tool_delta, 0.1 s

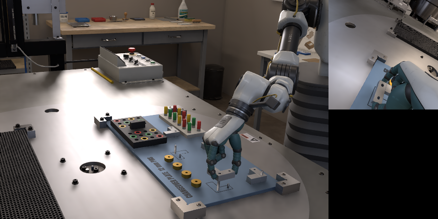R 164 474 907, 10 98 -19, -89 0 -45, 29, tips 16 16 124, 15 76 126, 6 45 62, -10 43 56, -22 42 51. Base. Camera 533, 1 33 94, 100 -4 0

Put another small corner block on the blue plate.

R500501502500500503485t501518497i502483497m500500500r500500500l500500500 B500500500
